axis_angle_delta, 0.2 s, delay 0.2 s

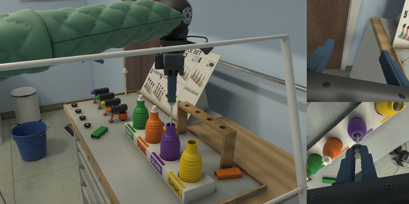R 882 -293 233, 0 -1 -100, -11 -99 1, 11. L 650 503 151, 91 11 -41, 12 -99 0, 78. Base. Camera 751 -969 498, 11 92 -38, 99 -12 0

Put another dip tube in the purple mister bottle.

right position: -0.1 -0.1 -6.2; rotation: 0.63 -0.76 -0.13 0.2; gripper: 0.0
left position: 0.0 0.0 0.0
base: 0.0 0.0 0.0
